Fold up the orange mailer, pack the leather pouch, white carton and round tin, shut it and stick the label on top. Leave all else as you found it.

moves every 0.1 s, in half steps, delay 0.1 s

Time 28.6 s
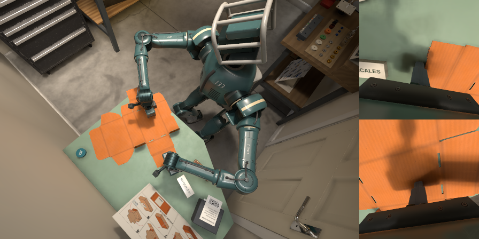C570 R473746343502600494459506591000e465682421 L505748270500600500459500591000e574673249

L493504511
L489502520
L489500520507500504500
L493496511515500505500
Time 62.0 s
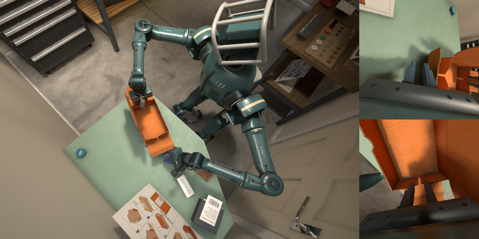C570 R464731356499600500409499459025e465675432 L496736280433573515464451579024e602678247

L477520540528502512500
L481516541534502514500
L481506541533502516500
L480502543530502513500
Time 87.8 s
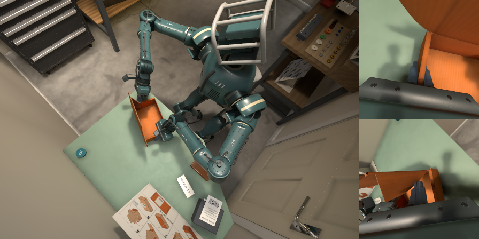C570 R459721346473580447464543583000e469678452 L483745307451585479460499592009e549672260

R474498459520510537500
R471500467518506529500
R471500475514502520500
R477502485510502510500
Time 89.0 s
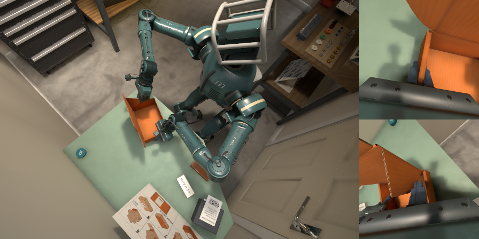C570 R457720352468585458461529588000e468674448 L483745307451585478459500591009e549671260

R468500526498496481500
R478502514498498489500
hold
hold
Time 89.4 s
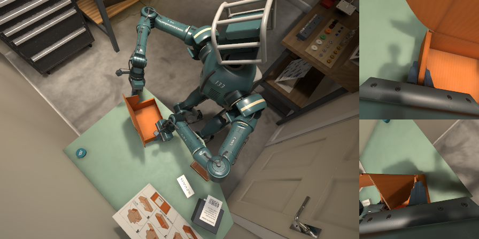C570 R452719357478587456462534586000e471676456 L483745307451585478459500591009e549671260

hold
hold
R521498533515498495500 L503518495497500503540
R544494567529496490500 L505498495497500503540
R553490592538496486500e516472530 L511460505497502503540
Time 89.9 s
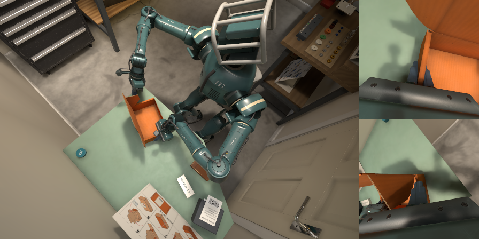C570 R454719359479589459462531587000e471675456 L483745307452585478459500591013e549671260

R549494601541498481500e515472524 L519424515499504504540
R543498612548502476500 L529406515500506502533
R535500608549504474500 L539412501500510498500
R521500570533504483500 L556442470501524488500e588470464
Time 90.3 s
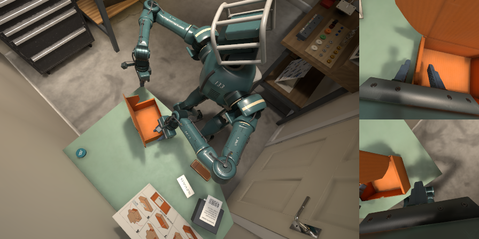C570 R464717379492599486464510593000e474670462 L487732309450584479461500592049e553664259

R508500526514502491500 L574474445502538480500e626494450
L585494431503546476500e644516452
L588500428501550476500
R500502502 L591504430495552474500
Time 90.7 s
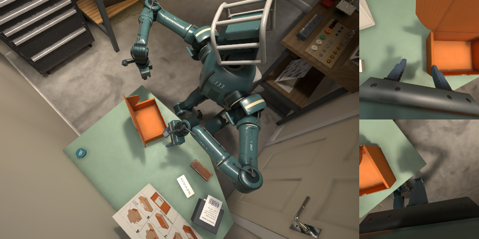C570 R466717388500600500466500594000e475669462 L501723299457590492484501599064e576662250

L593508431492552472500
L595510431490552471500
L596512427490552471500
L596512427490552473500
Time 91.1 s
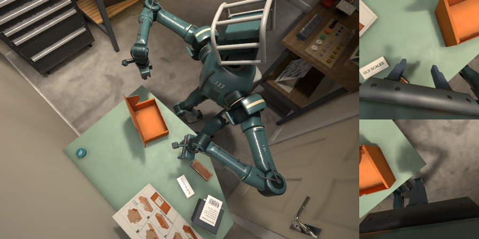C570 R466717388500600501466500594000e475670463 L523724284475597503526504596064e606673248

L599512426490552473500
L599510426488552471500
L591508430488550473500
L558506453492532482500
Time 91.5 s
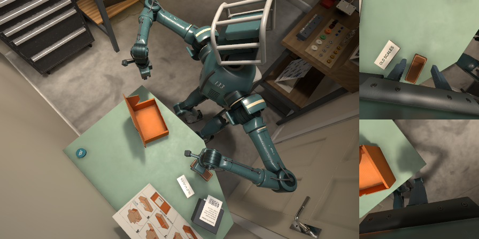C570 R466717388500600501466500594000e475670463 L540726271492600503557502582064e617679251

L523504481
hold
hold
hold
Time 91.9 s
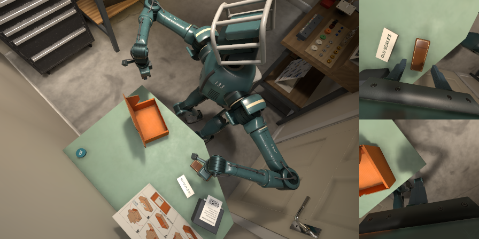C570 R466717389500600501466500594000e475670463 L548727265499600500568500573064e622681252

hold
R502500500 L500500498
R502498502 L502500498
R502498502
hold
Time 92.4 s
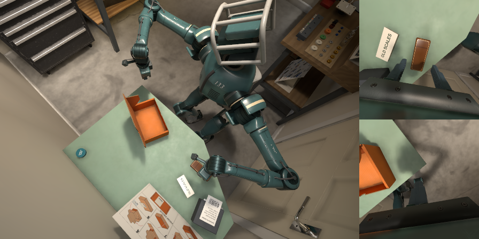C570 R467717389500600501465499594000e475669463 L548727265500600500568500574064e622681252

hold
L504536499
L509570498
L509580498500498500500
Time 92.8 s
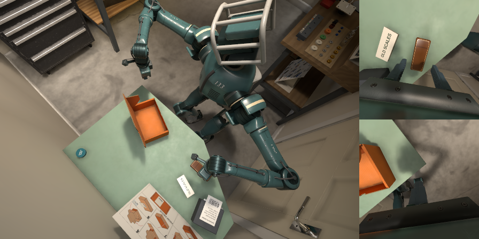C570 R467717389500600501465500594000e475669463 L549731265500600500568500574064e623682253

L506566499
L502556498
L500546500
L500526500
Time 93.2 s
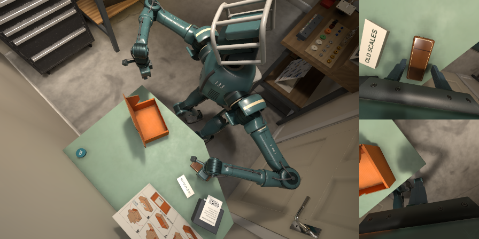C570 R467717389500600501466499594000e475669463 L550745264500600500567500574064e624683253

L500510500
hold
hold
L500498500500500500497
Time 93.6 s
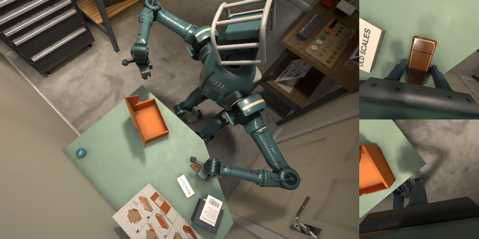C570 R467717389500600501466499594000e475669463 L550747264500600500567500574064e624683253

L500498500500500500496
hold
L500500500500500500497
hold
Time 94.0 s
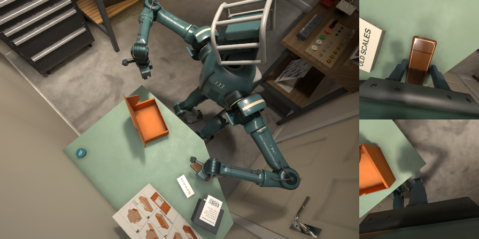C570 R467717389500600501466499594000e475669463 L550747264500600500567500574060e624683253

L500500500500500500497
hold
L500500500500500500497
hold
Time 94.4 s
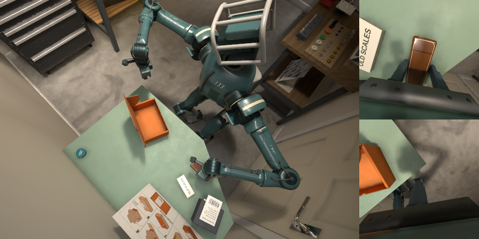C570 R467717389500600501466499594000e475669463 L550747264500600500567500574054e624683253

L500500500500500500497
hold
hold
L500500500500500500497
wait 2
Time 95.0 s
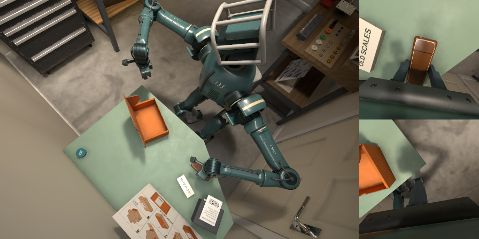C570 R467717389500600501466499594000e475669463 L550747264500600500567500574048e624683253

hold
L500468500
L500434500
L500416502
L502416502
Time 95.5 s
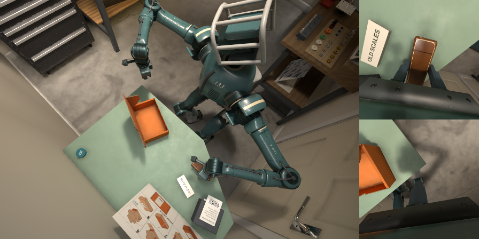C570 R467717389500600501466499594000e475669463 L550738264499600500567500574048e624683253

L500420502
L495426505
L480442518500504500500
Re502500500 L462458534500508500500e449464482
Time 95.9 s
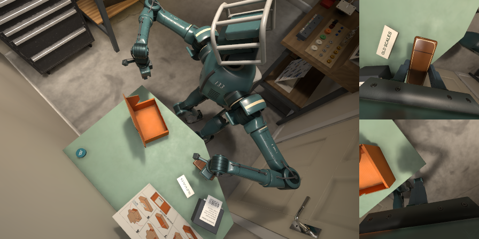C570 R467717389500600501466499594000e475669463 L549722265499600500567501574048e623681253

L440480550500510498500
L427494561500512500500
L419506570502514500500
L416506573502514500500
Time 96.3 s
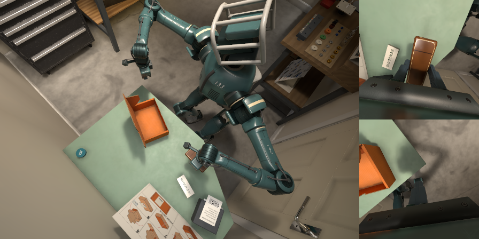C570 R467717389500600501466499594000e475669463 L536719276500600500573500568048e609672249

L416506573500514500500
L415508575500514502500e384456513
L416508573502514502500e388462522
L416506573502514500500
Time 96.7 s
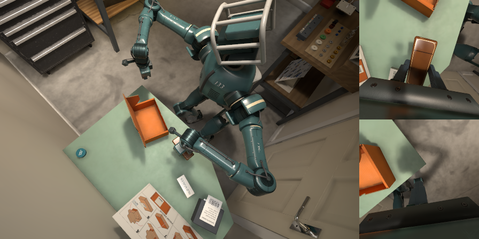C570 R467717389500600501466499594000e475669463 L519720291500600499579500561048e585662249

L416506571502514500500
L416508573502516502500
L416506573502516502500e401490549
L418506574502514500500e403492558
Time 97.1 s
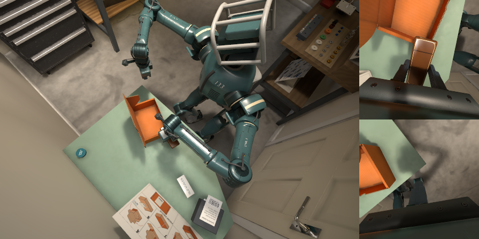C570 R467717389500600501466499594000e475669463 L502722306500600500585500552048e562658256

L420508574500514500500
L424510575500514502500
L432514577502514502500
L441516573502512500500e435512563
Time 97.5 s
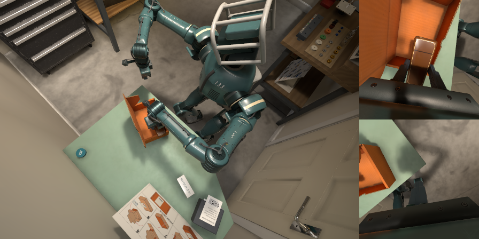C570 R467717389500600501466499594000e475669463 L486723321500600500590500544048e543658269

L465510547
L486504517500502502500
hold
hold
